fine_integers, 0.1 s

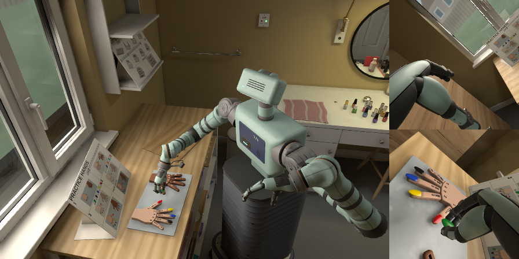R 491 -175 858, 2 1 -100, 87 49 2, 11, tips 13 27 105, 18 49 105, 3 51 105. L 356 364 1250, 38 -18 -91, -82 38 -42, 81, tips 13 10 103, 18 -89 104, 3 -90 105. Base. Camera 783 802 1930, -37 -73 -58, -88 47 -3
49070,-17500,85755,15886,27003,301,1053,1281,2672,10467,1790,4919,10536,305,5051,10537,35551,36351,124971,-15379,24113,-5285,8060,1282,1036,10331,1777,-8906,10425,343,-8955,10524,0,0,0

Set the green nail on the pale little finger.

51506,-12900,85349,15840,26993,364,0,1301,3054,10377,1765,4588,10433,313,4932,10529,35550,36377,124954,-15374,24120,-5292,8060,1271,1034,10331,1783,-8905,10425,343,-8955,10524,1,0,-2
